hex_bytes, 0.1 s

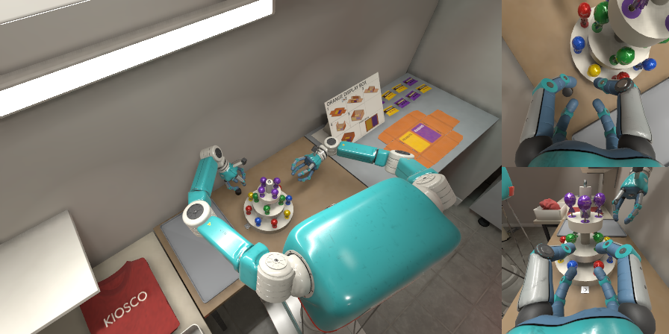R 174 998 741, -79 17 -59, -33 70 64, 44, tips 0 -29 123, 29 0 123, 0 29 123, -29 0 123. L -83 1013 710, 47 88 0, 70 -37 -61, 37, tips 0 25 123, 26 0 124, 0 -25 123, -26 0 123. Base. Camera 1163, -3 79 62, 100 3 0

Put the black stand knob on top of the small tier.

800800800800800800A658008008008008008008008008008008008008287488A892373F7A8B47800800800800800800800800800800800800800800800
